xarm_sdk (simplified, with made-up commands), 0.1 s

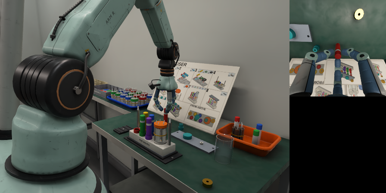R 476 162 77, 1 1 -100, 51 86 1, 23, tips 0 -20 147, 17 10 147, -17 10 147. Base. Camera -169 -441 360, 63 73 -25, 76 -65 0
arm.set_servo_cartesian([476.1, 161.7, 76.5, 179.5, 0.1, 149.7])
arm.set_gripper_position(139)
arm.move_thumb(0.0, -19.6, 146.6)
arm.move_index(17.0, 10.0, 146.7)
arm.move_middle(-16.9, 9.7, 146.6)
base.move(0.0, 0.0, 0.0)

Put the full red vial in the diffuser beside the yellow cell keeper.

arm.set_servo_cartesian([476.1, 161.8, 76.6, 179.5, 0.1, 149.7])
arm.set_gripper_position(83)
arm.move_thumb(0.0, -14.6, 146.6)
arm.move_index(13.0, 7.0, 146.7)
arm.move_middle(-12.9, 7.7, 146.6)
